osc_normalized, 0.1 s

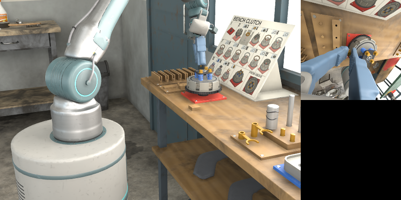R 592 122 107, -14 -33 -94, -33 -87 35, 9. Base. Camera -291 -1059 437, 46 83 -31, 87 -49 -3

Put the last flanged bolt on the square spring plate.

[-0.032, -0.033, 0.029, -0.001, -0.002, 0.108, 1.00, 0.000, 0.000, 0.000]
